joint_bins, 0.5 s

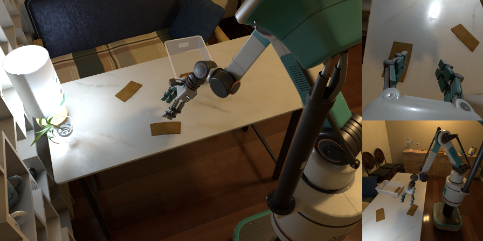R joints -25 45 157 31 65 124, 571 388 804, 17 61 -78, 96 -27 0, 83. Torso joints 52. Camera -417 652 1926, 61 -20 -77, -34 -94 -3

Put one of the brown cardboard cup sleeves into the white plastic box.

109 126 144 117 122 147 176 128
